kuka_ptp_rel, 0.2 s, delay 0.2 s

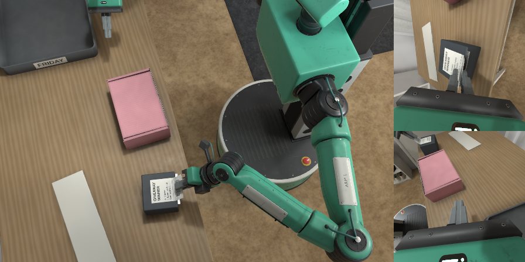R joints 84 55 -69 87 -59 71 -47, 671 -247 163, 18 74 -65, 97 -23 0, 0. L joints 105 78 -99 130 -115 62 -40, 557 336 104, 67 -11 -74, -73 11 -68, 8. Torso joints 456. Base. Camera 589 653 1310, -10 -37 -92, -97 26 0

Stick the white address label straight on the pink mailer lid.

R: PTP_REL {A1 0.02, A2 0.05, A3 0.01, A4 0.09, A5 -0.01, A6 -0.02, A7 0.05}
R: GRIP(0.4)
L: PTP_REL {A1 0.01, A2 0.06, A3 0.03, A4 0.06, A5 0.00, A6 0.02, A7 0.00}
L: GRIP(0.0)
